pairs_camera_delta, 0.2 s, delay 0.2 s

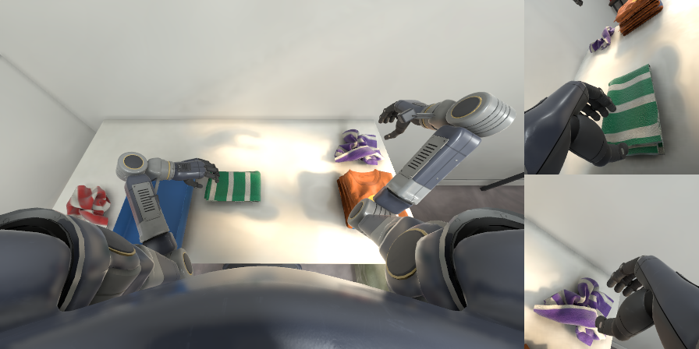R 404 -152 570, 0 33 94, 1 -94 33, 47, tips 15 16 124, 21 77 126, 4 77 125, -12 78 122, -27 80 109. L -202 30 651, 23 39 89, -92 38 7, 50, tips 15 -14 124, 21 -80 126, 4 -79 125, -12 -80 122, -27 -82 109. Base. Head 0 62. Camera 666, 0 -47 -88

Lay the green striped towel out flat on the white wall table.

R: position x=+0 y=+0 z=+0 grip=-1 thumb thumb_x=+0 thumb_y=-1 thumb_z=+1 index index_x=+1 index_y=+0 index_z=+0 middle middle_x=+0 middle_y=-1 middle_z=+0 ring ring_x=+0 ring_y=+0 ring_z=-1 | L: position x=-3 y=-1 z=+21 rotation rx=-0.2 ry=+6.0 rz=+12.4 grip=+1 thumb thumb_x=+0 thumb_y=+0 thumb_z=+0 index index_x=+0 index_y=+0 index_z=+0 middle middle_x=+0 middle_y=+0 middle_z=+0 ring ring_x=+0 ring_y=+0 ring_z=+0 little little_x=+0 little_y=+0 little_z=+0 | base forward=+0 left=+0 turn_left=+0.0
